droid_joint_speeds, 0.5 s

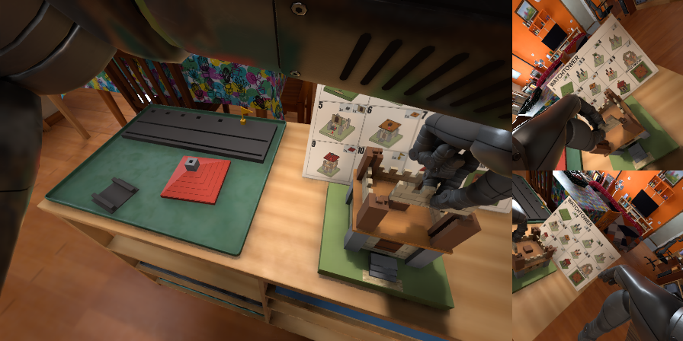R joints 150 81 -78 100 -79 104 -169, 429 -431 307, 0 0 -100, 98 22 0, 96, tips 15 -12 123, 21 106 124, 4 106 125, -13 107 122, -28 104 102. L joints 149 -8 -90 95 89 -87 94, 429 -161 203, 6 6 -100, -99 16 -5, 1, tips 15 -38 124, 23 -54 125, 7 -54 125, -10 -39 58, -22 -41 51. Torso joints 88. Base. Camera 249 13 421, 65 16 -74, 17 -98 -6

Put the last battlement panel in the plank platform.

[0.00, 0.00, 0.00, 0.00, 0.00, 0.00, 0.00, 0.00, 0.000, 0.000, 0.000, 0.000, 0.000, 0.000, 0.000, 0.000, 0.000, 0.000, 0.000, 0.000, 0.000, 0.000, 0.000, 0.01, -0.06, -0.03, -0.03, 0.01, -0.06, 0.08, 1.00, 0.000, 0.000, 0.000, 0.000, 0.000, 0.000, 0.000, 0.000, 0.000, 0.000, 0.000, 0.000, 0.000, 0.000, 0.000, 0.000, 0.000, 0.000, 0.000]
